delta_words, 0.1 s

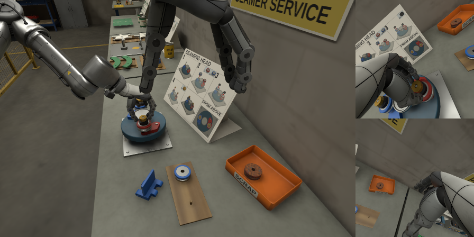R 14 124 255, 0 100 0, 100 0 8, 104, tips 9 -10 133, 25 112 135, 7 113 135, -11 113 131. L -146 454 620, 0 100 -1, -90 -1 -44, 34, tips 14 -25 134, 26 -75 135, 7 -75 135, -11 -43 71. Camera 1457, -1 60 80, 100 2 0

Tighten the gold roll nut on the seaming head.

R right 1 tipaway 0 L right 2 ccw 28 close 1t500501499i500501500m500501500r500500500
